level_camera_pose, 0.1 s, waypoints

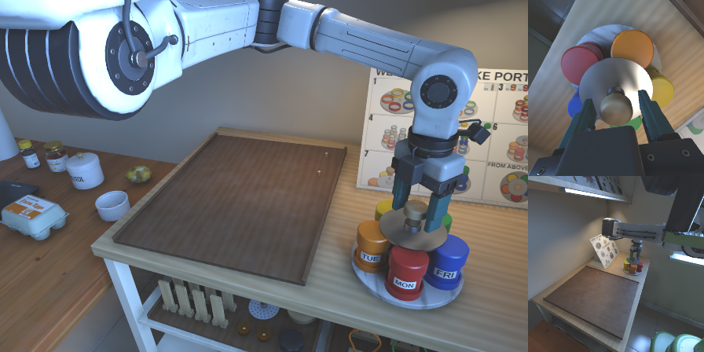R 239 402 497, 0 100 0, -48 0 88, 60. Base. Camera 531, -3 54 84, 100 5 0
R560600374500600500452500588060 B500500500

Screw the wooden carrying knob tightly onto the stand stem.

R560597374
